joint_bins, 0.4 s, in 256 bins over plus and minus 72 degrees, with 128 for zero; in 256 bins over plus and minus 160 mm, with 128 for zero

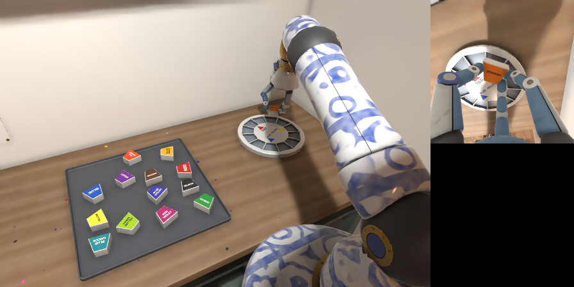R joints 12 67 -37 48 36 72 96, 635 -272 869, 2 1 -100, -72 -70 -2, 28, tips 0 -44 148, 10 6 149, -9 4 148. Torso joints 524. Base. Camera -7 310 1385, 69 -36 -63, -45 -89 3

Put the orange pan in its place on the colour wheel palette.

128 128 128 127 128 128 128 24 128 128 128 128 128 128 128 128 128 128 128 129 128
